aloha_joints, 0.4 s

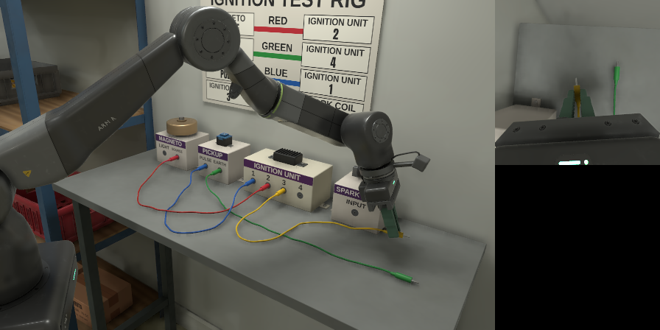R joints -7 67 47 -17 51 59, 821 -24 57, 29 -19 -94, -67 -74 -6, 10. Torso joints 469. Camera 312 -665 496, 26 89 -37, 96 -27 2
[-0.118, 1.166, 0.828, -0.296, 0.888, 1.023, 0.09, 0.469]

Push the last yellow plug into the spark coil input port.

[-0.121, 1.031, 1.008, -0.121, 0.763, 0.418, 0.00, 0.469]
